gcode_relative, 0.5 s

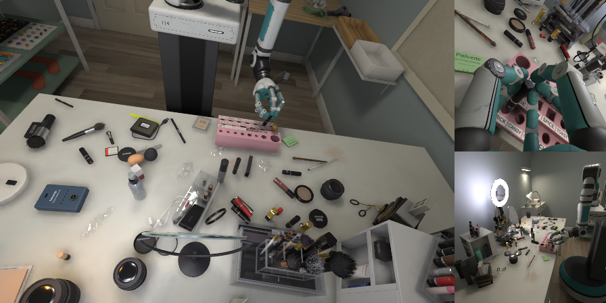R 361 384 115, 90 23 -36, 10 -94 -33, 18, tips 0 -18 143, 14 -4 142, 9 12 141, -7 17 143, -17 -10 144. Base. Camera 974 160 661, -60 9 -80, -4 99 14

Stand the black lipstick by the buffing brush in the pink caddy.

G91 G1 X0.4 Y0.3 Z-14.1 A0.1 B2.2 C0.0 S14.3
